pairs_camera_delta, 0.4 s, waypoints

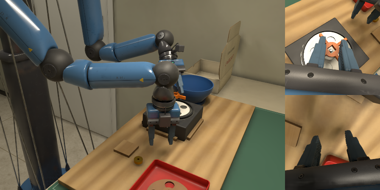R 58 141 803, -2 89 46, 100 -2 10, 50. L 121 -11 920, 16 93 -34, -97 9 -22, 29. Base. Camera 557, 2 -89 -46

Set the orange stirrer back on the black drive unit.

R: position x=-14 y=+27 z=-55 rotation rx=+0.1 ry=-6.3 rz=-3.5 | L: position x=+0 y=+0 z=+0 rotation rx=+0.1 ry=+0.0 rz=+0.0 grip=-28 | base forward=+0 left=+0 turn_left=+0.0
